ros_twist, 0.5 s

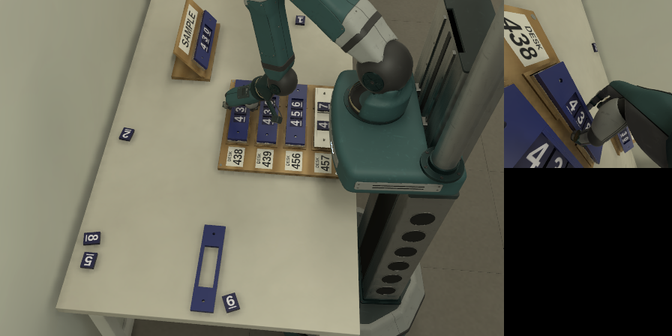R 375 -208 819, -2 -43 -90, 100 -4 0, 33, tips 16 14 124, 15 79 125, 7 45 64. Base. Camera 310 838 1989, 2 -58 -81, -100 -3 0

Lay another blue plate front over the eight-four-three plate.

twist: {linear: {x: 0.042, y: 0.056, z: 0.048}, angular: {x: 0.09, y: -0.04, z: 0.08}}
gripper: {position: 0.042}
thumb: {thumb_x: 0.000, thumb_y: -0.016, thumb_z: 0.000}
index: {index_x: 0.000, index_y: 0.019, index_z: 0.000}
middle: {middle_x: 0.000, middle_y: -0.002, middle_z: 0.014}
cmd_vel: {linear: {x: 0.000, y: 0.000}, angular: {z: 0.000}}
